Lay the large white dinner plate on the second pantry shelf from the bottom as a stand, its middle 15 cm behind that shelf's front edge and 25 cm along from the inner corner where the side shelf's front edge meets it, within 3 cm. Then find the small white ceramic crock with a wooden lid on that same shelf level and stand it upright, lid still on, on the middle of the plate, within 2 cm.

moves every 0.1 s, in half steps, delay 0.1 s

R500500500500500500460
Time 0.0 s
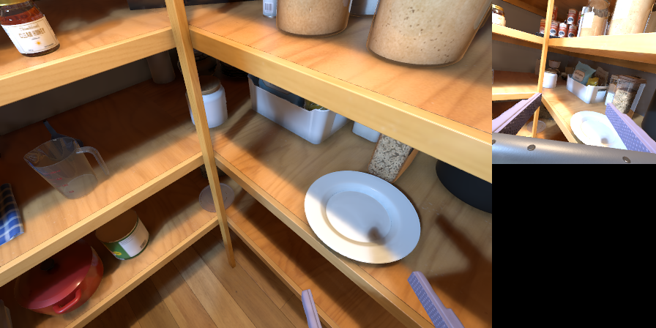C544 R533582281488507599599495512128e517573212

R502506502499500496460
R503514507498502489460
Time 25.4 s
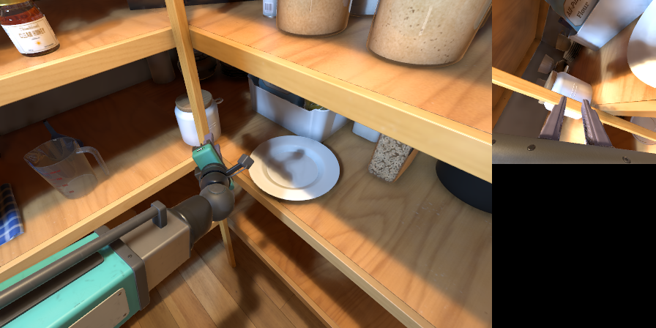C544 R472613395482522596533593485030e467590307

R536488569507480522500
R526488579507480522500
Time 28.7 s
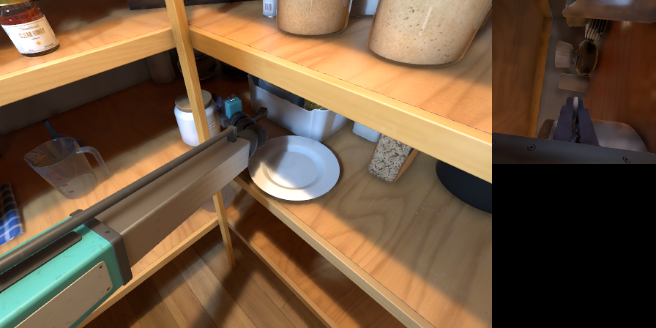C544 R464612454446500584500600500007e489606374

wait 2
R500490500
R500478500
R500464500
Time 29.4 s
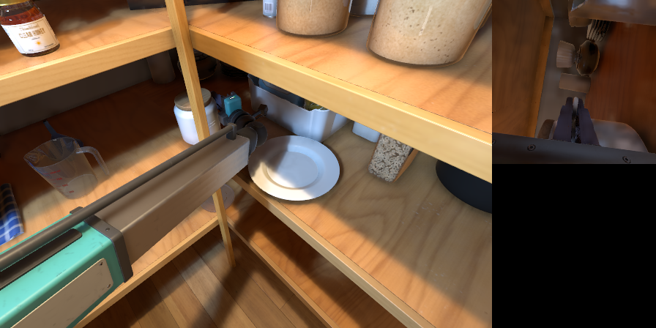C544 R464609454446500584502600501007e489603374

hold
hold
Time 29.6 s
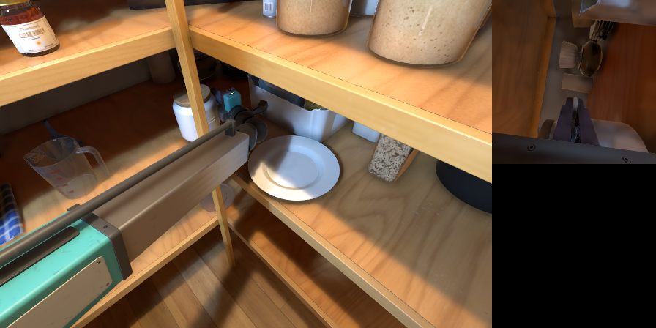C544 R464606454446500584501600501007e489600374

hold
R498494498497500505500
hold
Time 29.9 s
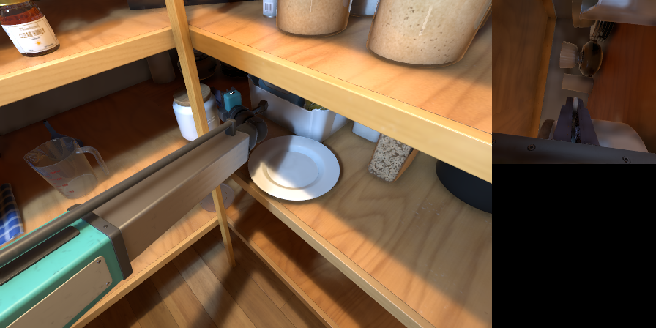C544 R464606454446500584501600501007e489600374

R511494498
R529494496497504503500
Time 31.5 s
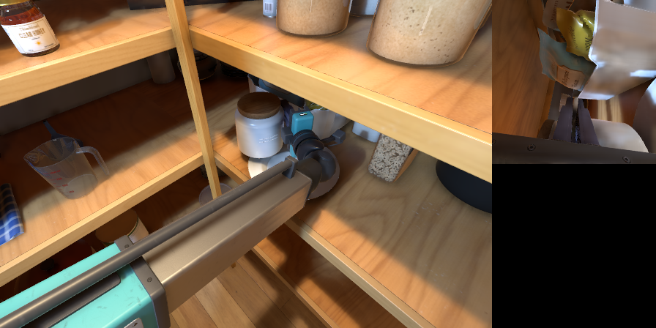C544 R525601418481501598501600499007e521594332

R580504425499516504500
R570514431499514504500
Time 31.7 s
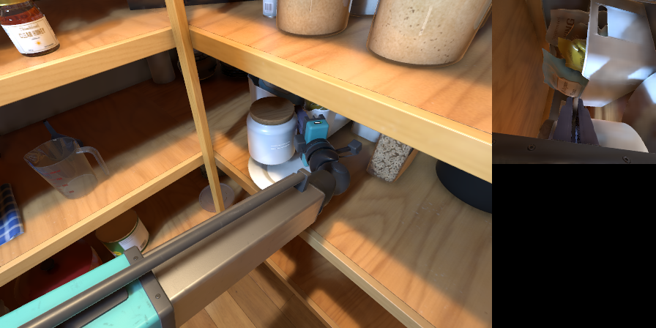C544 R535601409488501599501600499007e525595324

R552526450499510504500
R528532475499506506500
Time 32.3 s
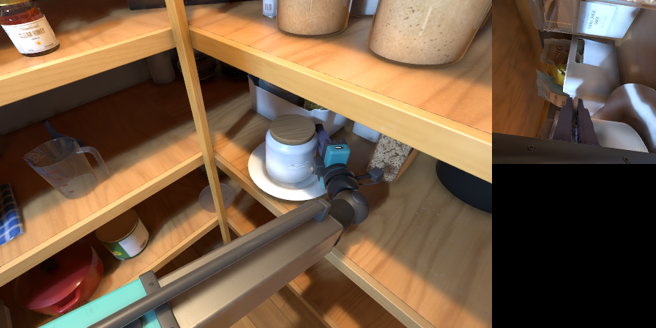C544 R546610399495501600500600499007e530602314

R498502500499500504500
hold
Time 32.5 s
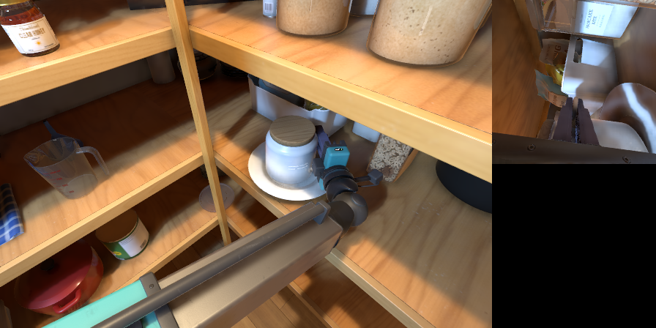C544 R546611399495501600500600499007e530603314

hold
R498504500500500500527
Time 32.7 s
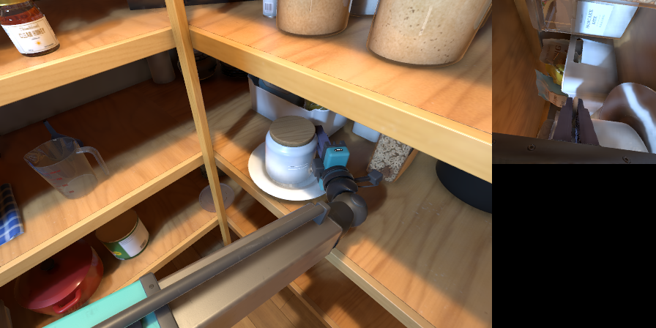C544 R546611399496500600500600500007e530604314

hold
hold
hold
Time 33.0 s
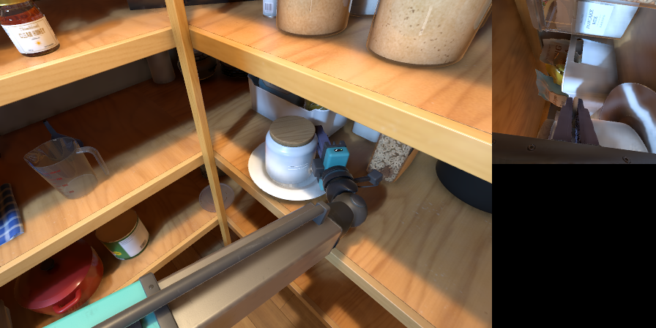C544 R546611399496500600500600500008e530604314

hold
hold
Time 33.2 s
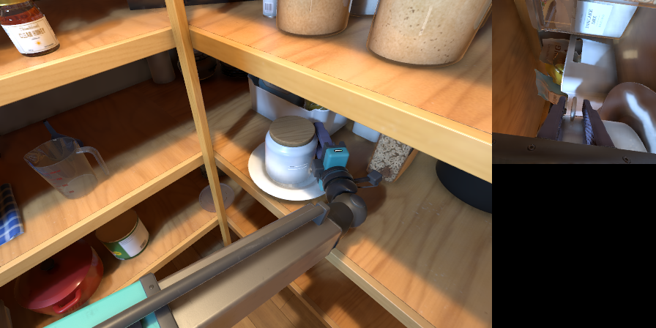C544 R546611399496500600500600500034e530604314

R503500495
R510500482
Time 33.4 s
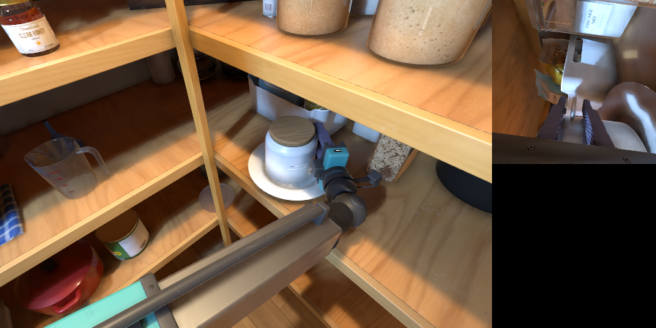C544 R546611398495500600500600500034e530604314

R514498462
R510498445
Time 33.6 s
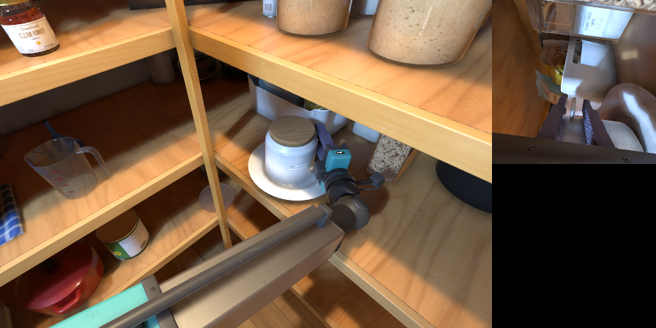C544 R548611396495500600500600500034e531604313

R511492433
R521484423
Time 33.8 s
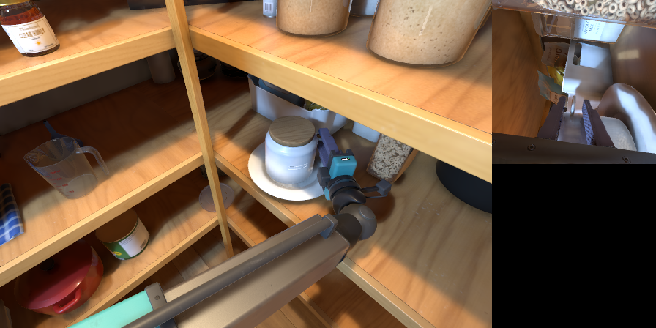C544 R548611389496500600500600500034e532604308

R534474419
R544468422
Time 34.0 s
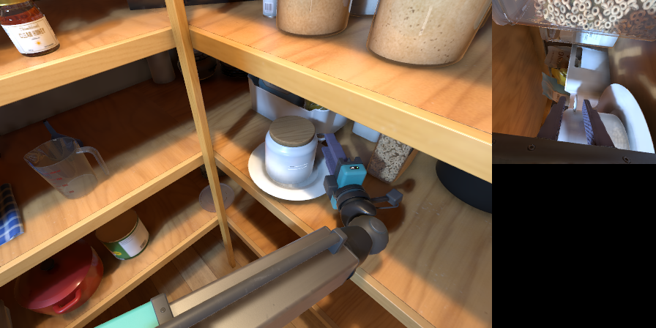C544 R551609381496500600500600500034e533602300

R547464426
R548464431
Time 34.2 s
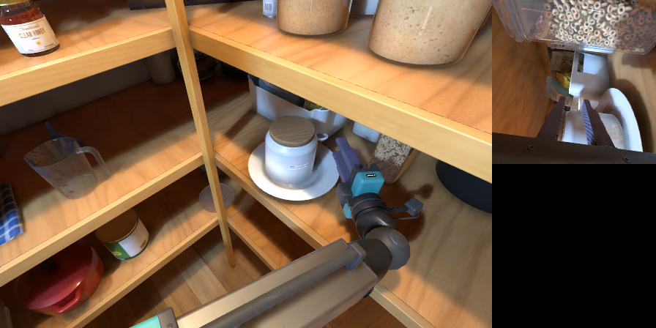C544 R556605373496500600500600500034e537599293

R542470440
R530478455
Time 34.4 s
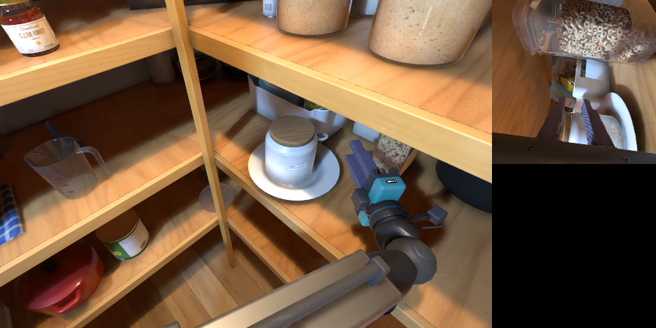C544 R561601365496500600500600500034e542596286

R518486473
R508494490
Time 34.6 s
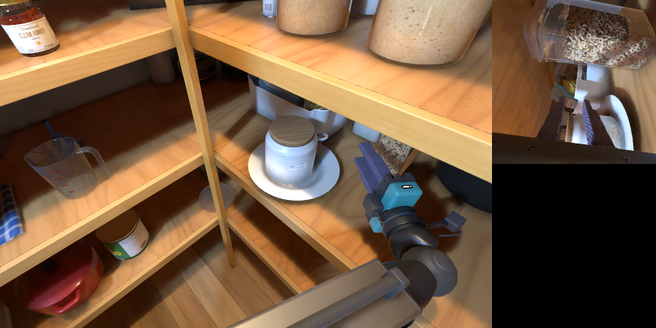C544 R564599361495500600500600500034e545594282

hold
hold
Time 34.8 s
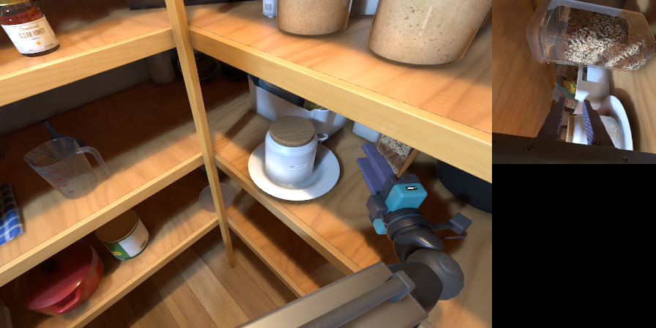C544 R565599361495500600500600500034e546593281

hold
hold
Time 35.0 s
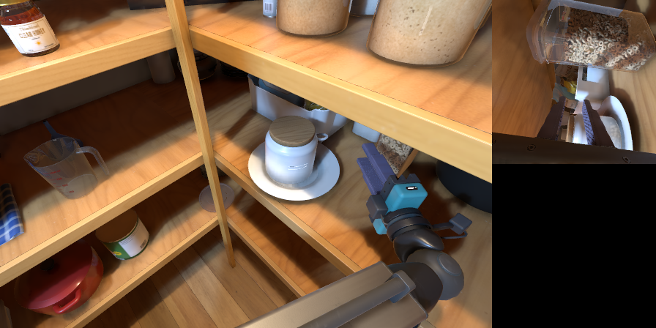C544 R565599361495500600500600500034e546593281

hold
hold
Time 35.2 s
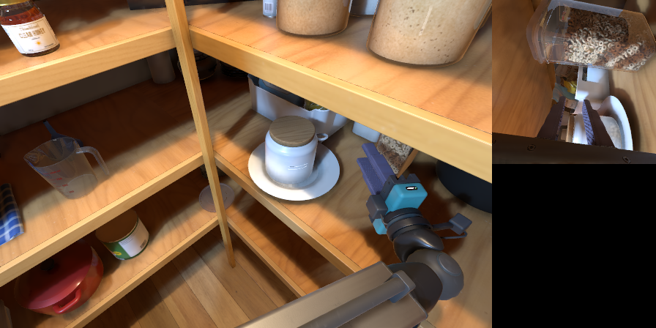C544 R565599361495500600500600500034e546593281

hold
hold
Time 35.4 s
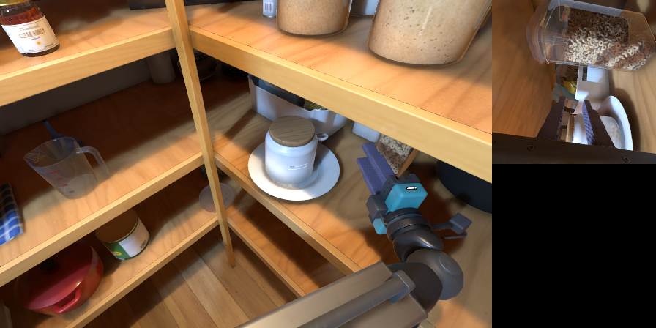C544 R565599361496500600500600500034e546593281

done
